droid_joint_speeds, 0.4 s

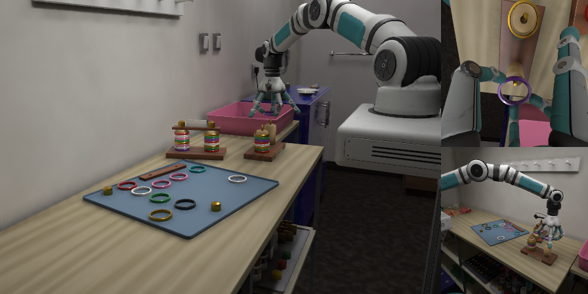R joints 47 62 50 0 68 -4, 553 -523 150, -1 1 -100, 74 -68 -1, 54, tips 0 -36 137, 105 -35 136, 20 28 135, -20 27 135, -105 -35 136. Torso joints 741. Base. Camera 36 965 443, 43 -86 -27, -89 -45 0

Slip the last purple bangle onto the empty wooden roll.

[0.00, 0.03, -0.02, 0.00, -0.01, 0.00, 0.75, 0.000, 0.000, 0.000, 0.000, 0.000, 0.000, 0.000, 0.000, 0.000, 0.000, 0.000, 0.000, 0.000, 0.000, 0.000, 0.000, 0.000, 0.000, 0.000]
